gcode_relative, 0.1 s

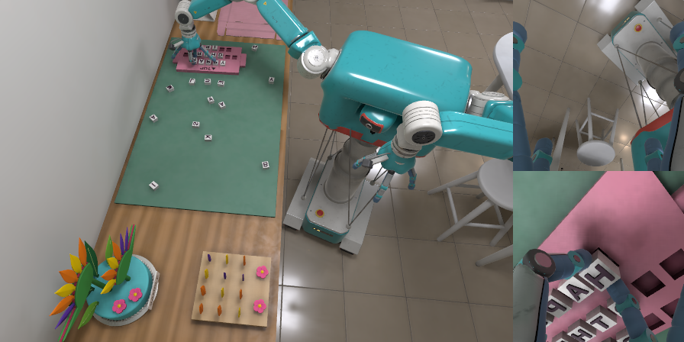R 20 -798 40, 0 1 -100, -94 -35 -1, 22, tips 0 -17 123, 90 0 113, 0 19 123, -88 0 116. L 417 34 271, 0 0 -100, 0 -100 0, 126, tips 0 73 123, 73 0 123, 0 -73 123, -73 0 123. Base. Camera 931 -110 983, -47 -19 -86, -41 91 2

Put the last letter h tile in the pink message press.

T1 G91 G1 X0.3 Y0.3 Z-1.9 A0.0 B0.0 C0.0 S7.3
